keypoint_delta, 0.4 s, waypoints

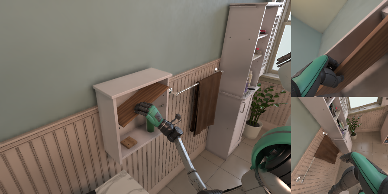R 718 274 941, -77 57 30, 58 41 70, 96, tips 15 -12 123, 21 106 124, 4 106 125, -13 107 122, -28 104 102. L -39 461 793, -82 6 57, 19 97 17, 6, tips 15 -37 124, 21 -58 125, 4 -57 126, -12 -58 121, -27 -56 109. Camera 704, -1 45 89, 100 2 0

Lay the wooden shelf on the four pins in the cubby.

R500500500501500499500500499 L485541514495483496503494503t504470486i499513495m500509496r500502499l500502500
